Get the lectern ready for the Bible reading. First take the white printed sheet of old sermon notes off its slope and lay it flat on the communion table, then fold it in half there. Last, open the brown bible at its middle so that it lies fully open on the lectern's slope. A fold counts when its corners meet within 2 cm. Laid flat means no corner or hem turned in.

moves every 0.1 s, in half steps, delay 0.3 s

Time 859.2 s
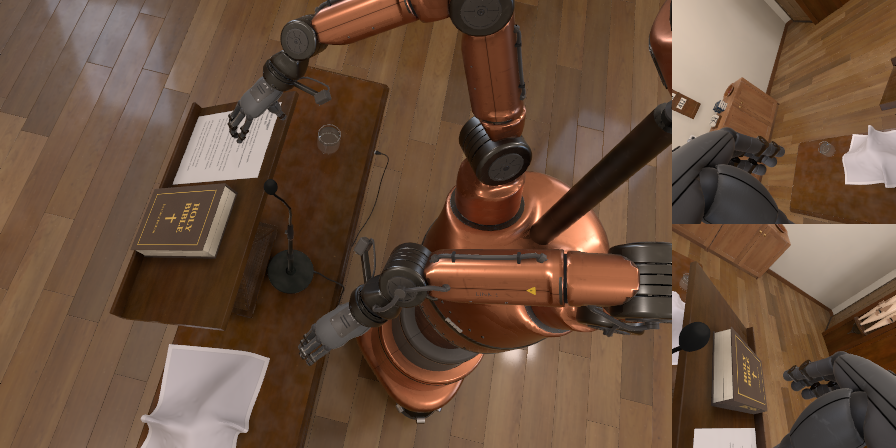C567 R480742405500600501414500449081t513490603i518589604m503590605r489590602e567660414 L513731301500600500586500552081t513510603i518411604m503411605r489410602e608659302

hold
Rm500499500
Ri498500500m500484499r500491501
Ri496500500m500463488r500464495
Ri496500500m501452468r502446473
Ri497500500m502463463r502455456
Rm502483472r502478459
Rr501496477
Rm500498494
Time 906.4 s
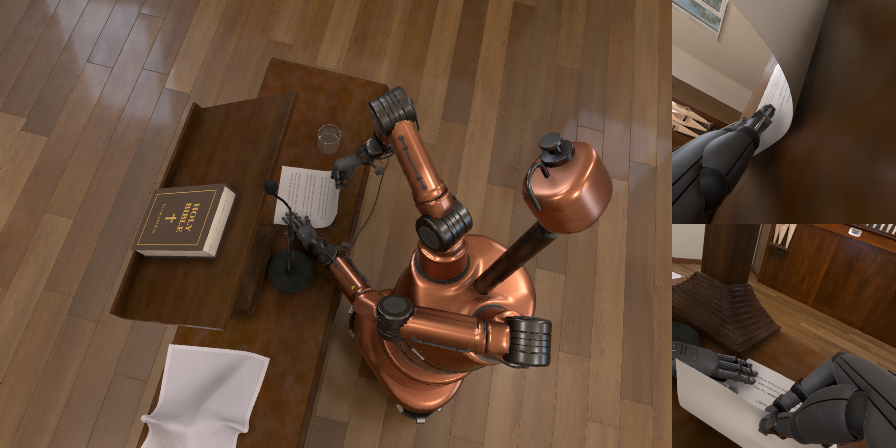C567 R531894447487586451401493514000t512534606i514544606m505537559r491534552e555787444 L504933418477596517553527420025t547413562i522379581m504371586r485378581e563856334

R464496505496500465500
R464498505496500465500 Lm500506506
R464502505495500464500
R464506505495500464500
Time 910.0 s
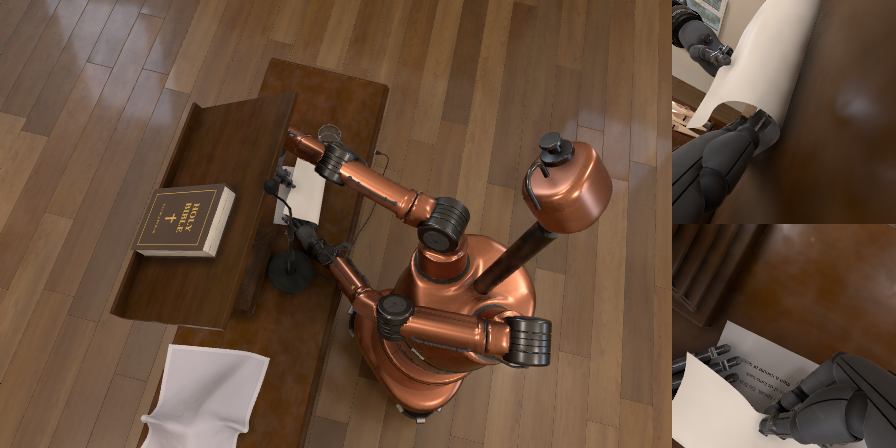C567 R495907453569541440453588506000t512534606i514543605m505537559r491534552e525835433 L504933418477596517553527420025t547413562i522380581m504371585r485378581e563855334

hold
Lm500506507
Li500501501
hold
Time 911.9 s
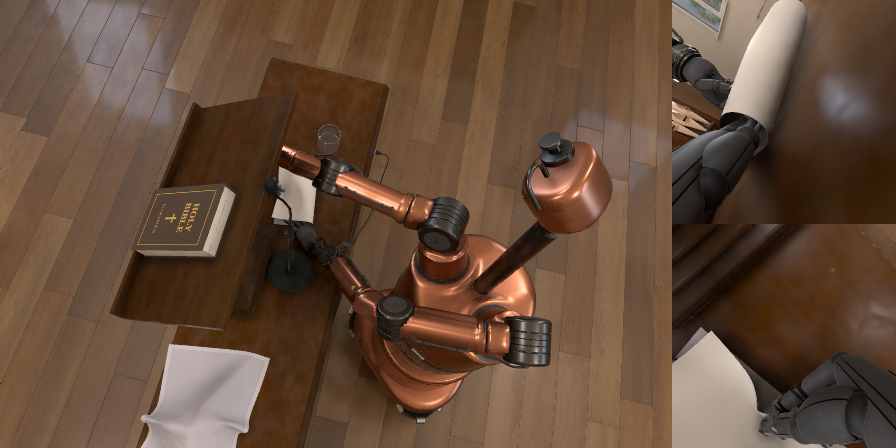C567 R485917453576556468442581504000t512534606i514543605m505537559r491534552e524846429 L504933418477596517553527420025t547413562i523380581m503371586r485378581e563855334

R500508500500500507500 Li500502502
R500508500501500504500
hold
Li500501501
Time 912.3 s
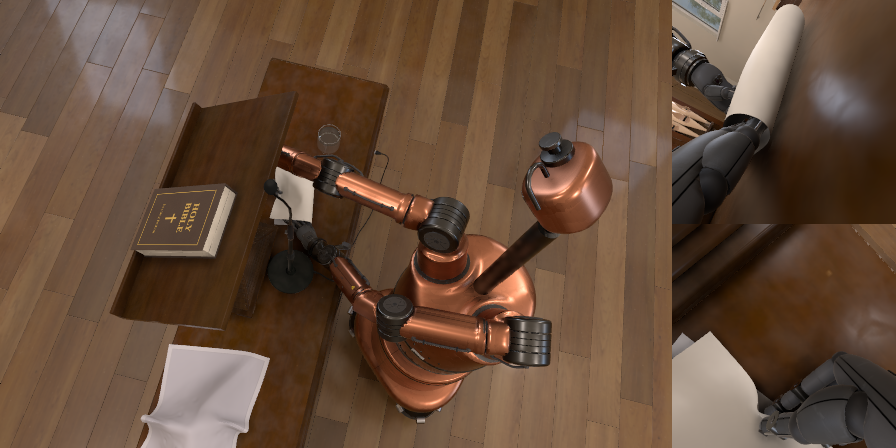C567 R484921453573561469437578505000t511534606i514543605m505536559r491534552e523846428 L504933418477596517553527420025t547413562i523379582m504371586r485378581e563855334

Li500502502
hold
R502500499 Li499503503
R503494500499500496500
R508494497
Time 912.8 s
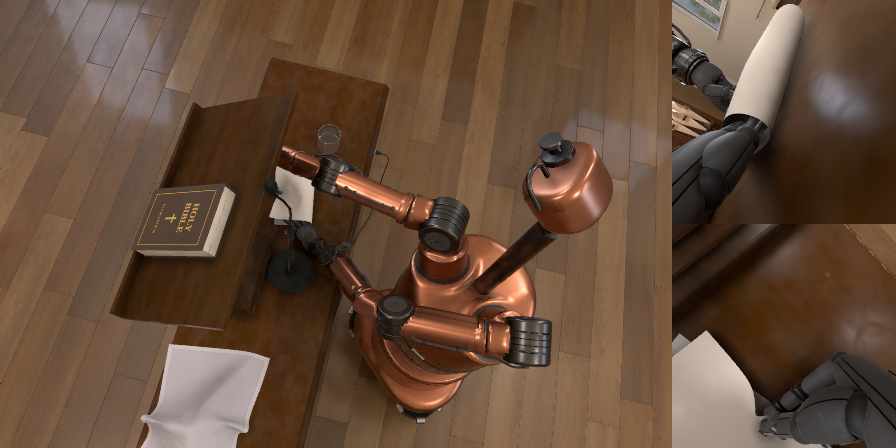C567 R484921453571563469435576505000t512533606i515542605m505535558r491534552e523843428 L504933418477596517553527420025t547413562i523379581m504371585r485378581e563855335

R514496495
R511500494
R506504498
R502506499501500502500
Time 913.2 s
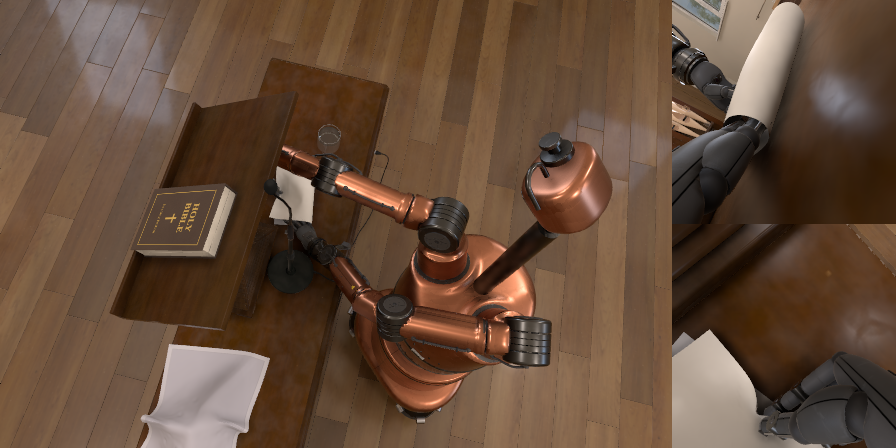C567 R484921453572561469437577505000t511534606i514543605m505536559r491534552e522842427 L504933418477596517553527420025t547413562i523380581m504371586r485378581e563855334

R502508499500500503500 Lm501505506
hold
hold
Lm501505505
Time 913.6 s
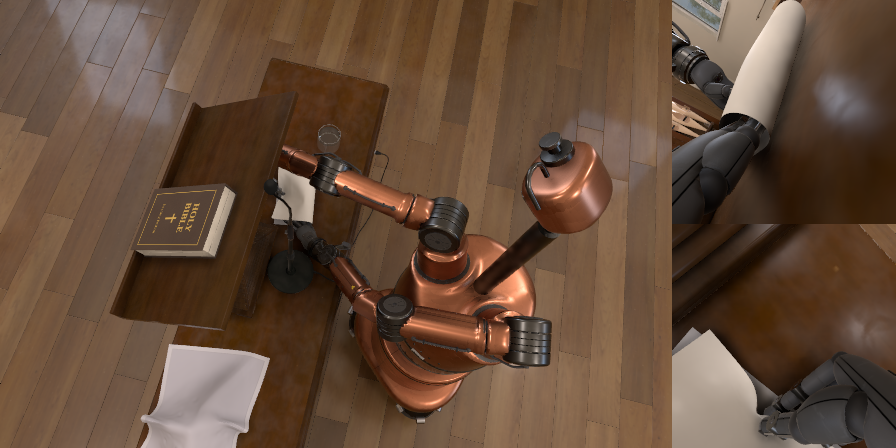C567 R486921452572562469436577505000t511534606i514543605m505536559r491534552e521838426 L504933418477596517553527420025t547413562i522380581m504371586r485378581e563855334

L504506499m501506506
L506500501496498498500
L506494501496496498500i500502503m501505505
L506490501498494497500e495482504
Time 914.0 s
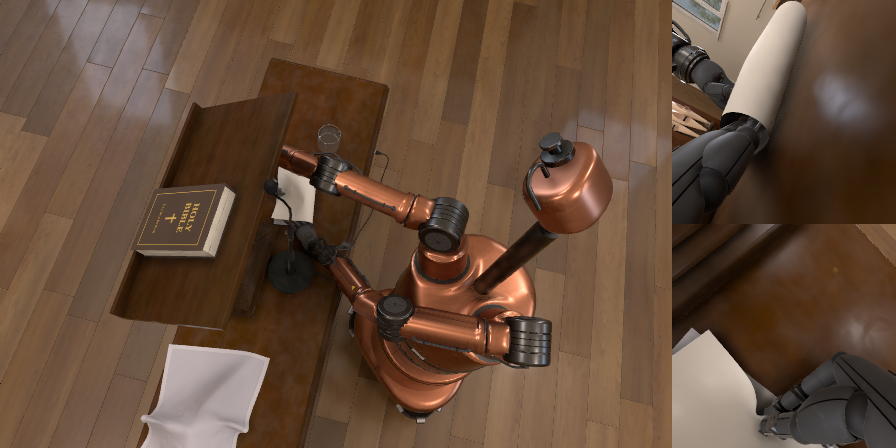C567 R486921452571563469435576505000t511533606i514543605m505536558r491534552e521838426 L504933417477596517553527420025t547413562i522380581m504371586r485378581e563855334

L506488498i501500500e495482496
L519488478i500499498m500502502e490490460
L533490455m500497498e486498425
L539488445i500498498m499496496e490500414
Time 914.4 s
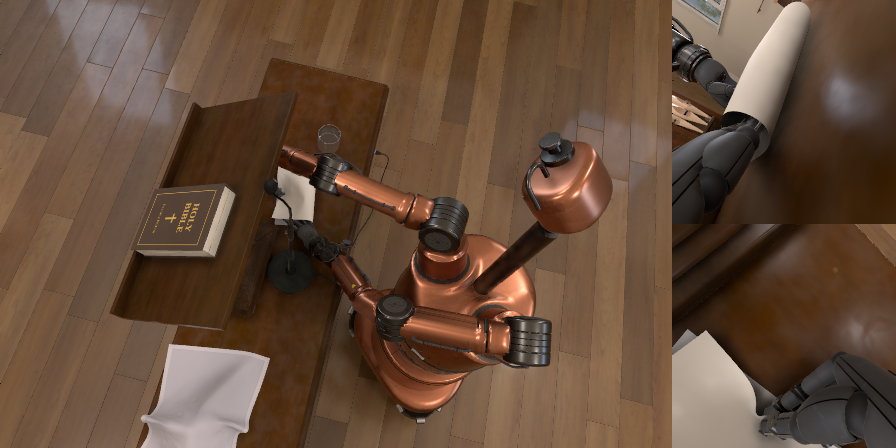C567 R486921452571563469435576505000t511533606i515543605m506536558r491534552e521838426 L505931418477596515556526421022t547413562i522381584m504375589r485378581e562854334

L541484448m499496496e495496418
L544468452e494480426
L546448458
L545434470
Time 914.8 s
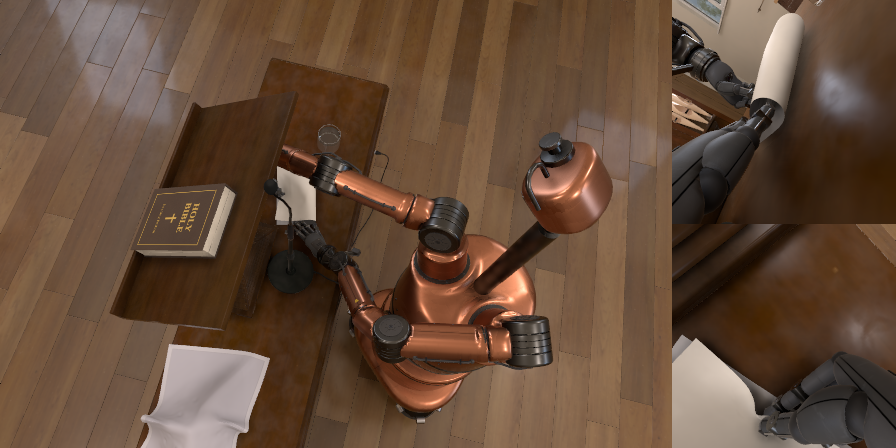C567 R486921452571563469435576505000t511533606i515543605m506536558r491534552e521838426 L512928408477596515556526422024t547413562i522379581m504373588r485378581e560853321

L544436494m500500499
L532458541
L518486587
L512500609
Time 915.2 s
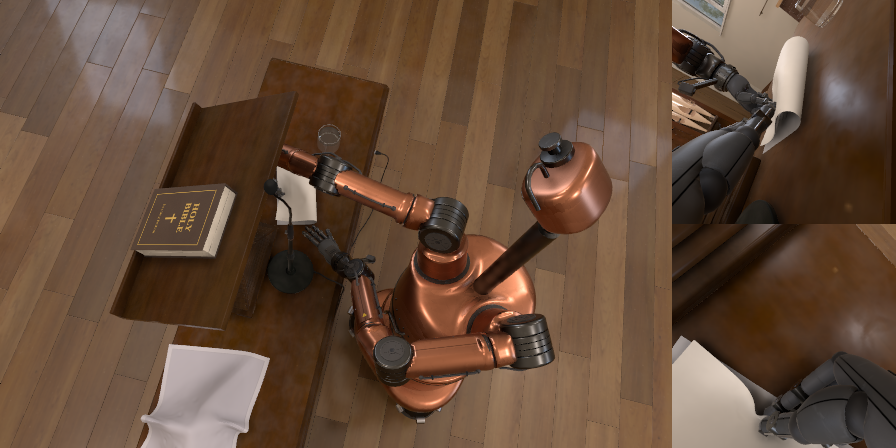C567 R486921452571563469435576505000t511533606i515543605m506536558r491534552e521838426 L521917401477596515556526422025t547413562i522379581m504371586r485378581e559847306

L511504610
L511504610m500500501e513492616
L510504603e520484615
L506500564500498503500e517490572
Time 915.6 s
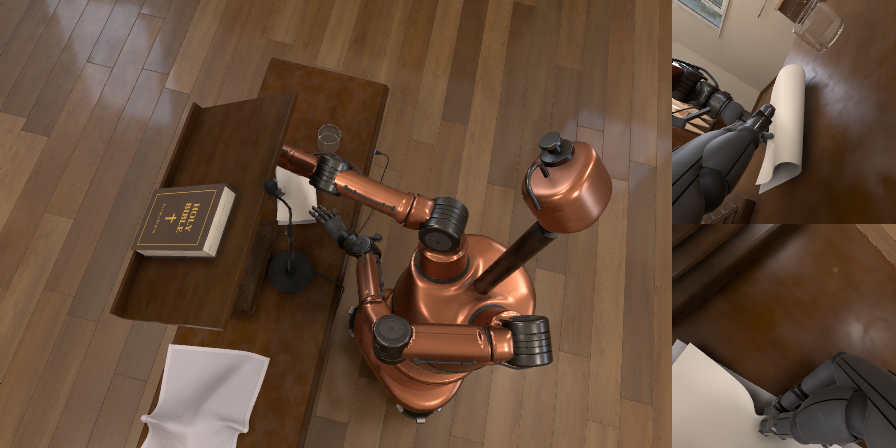C567 R486921452571563469435576505000t511533606i515542605m505536558r491534552e521838426 L525914419477596515556525421025t547413562i522379581m504371585r485378581e558844318

Le507500522
Lm500500499
L499500498m500500499
L498502501500504500500
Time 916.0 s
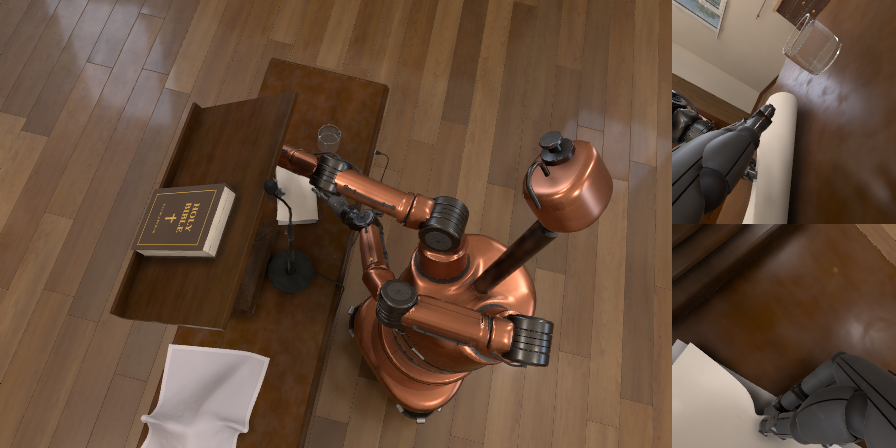C567 R486921453571563469435576505000t511533606i515543605m505536558r491534552e521838426 L527914436477596514557525422025t547413562i523379581m504371586r485378581e562842340

L495514504500514500500
L492528506500524500500
L494540505500520500500m500500501
L497550502500512500500
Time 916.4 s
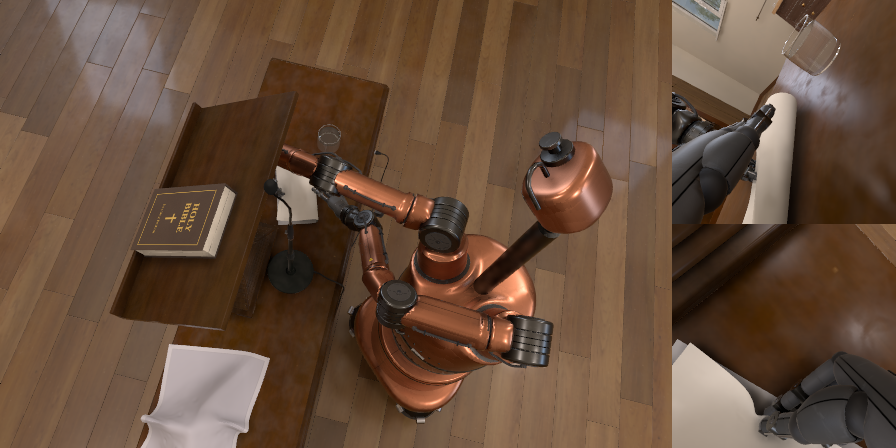C567 R486921452571563469435576505000t511533606i515543605m505536558r491534552e521838426 L527915436477596515555526420025t547413562i523379581m504371585r485378581e562843340

L498554501
L500552500
L500540500m500499499
L498528501
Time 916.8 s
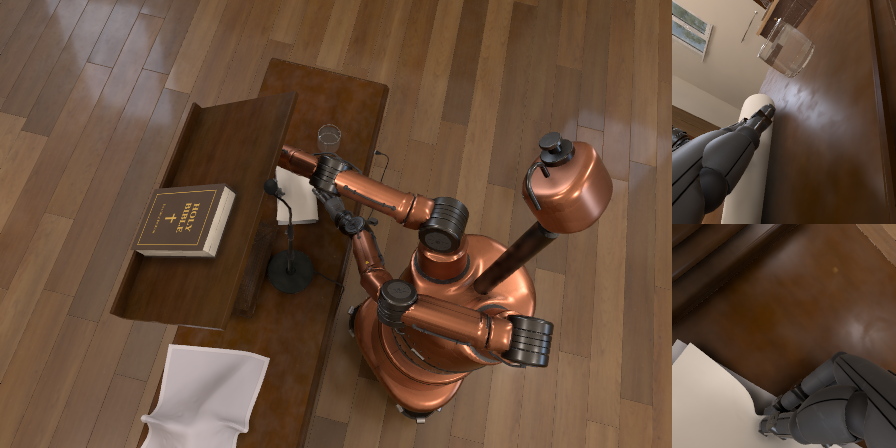C567 R486921452571563469435576505000t511533606i515542605m505536558r491534552e521838426 L526924437479596518544525414025t547413562i523379581m504371585r485378581e563847342

L498522501m500499499
L503518500
L502494499m502503503e497486502
L502470499m502504504e489462498
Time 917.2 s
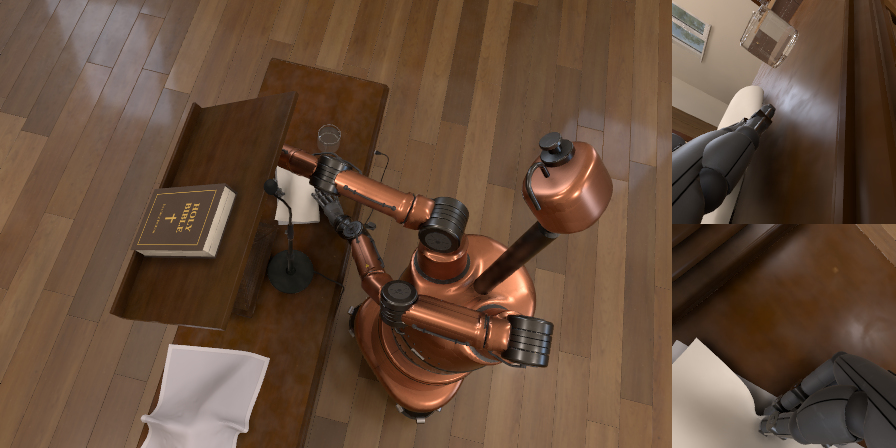C567 R486921452571563469435576505000t511533606i515543605m506536558r491534552e521838426 L526932437479596518544526414027t547413562i523379581m503368582r485378581e565855343

L501452502499500498500i500501501m502504504
L502454509m500502502
L498470537m500500501
L498494560
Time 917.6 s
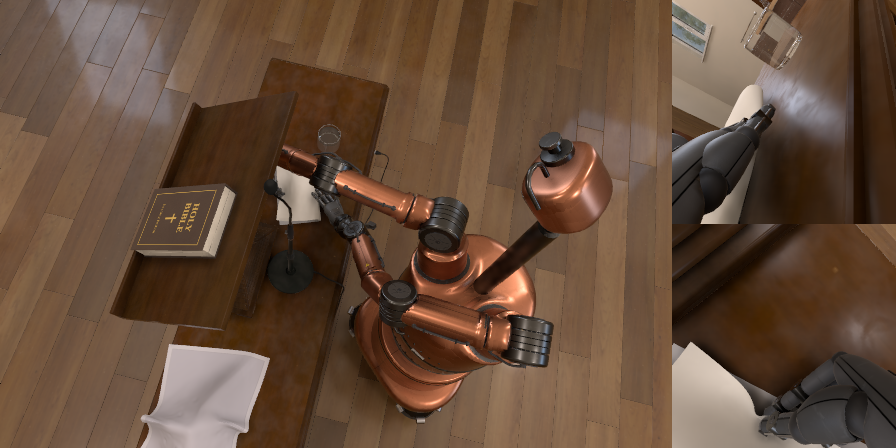C567 R486921452571563469435576505000t511533606i515542605m505536558r491534552e521838426 L526929437479596518544526414025t547413562i522379581m504371585r485378581e565853343

L498522547
L499540518
L498538504
L498528501
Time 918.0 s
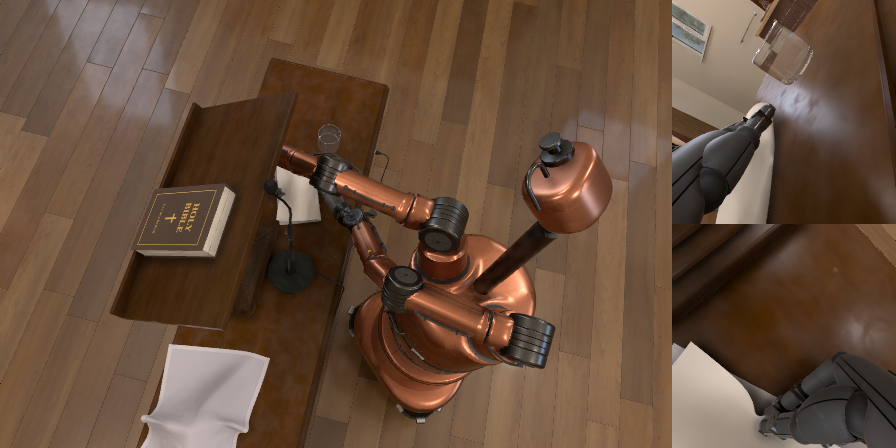C567 R486921453571563469435576505000t511533606i515543605m505536558r491534552e521838426 L526925446480596518544525414025t547413562i522380582m504371586r485378581e567847351

L500524500e512512513
L500518500e512498519
L502492499m499501501e499478508
L500466497m499502502r500501501
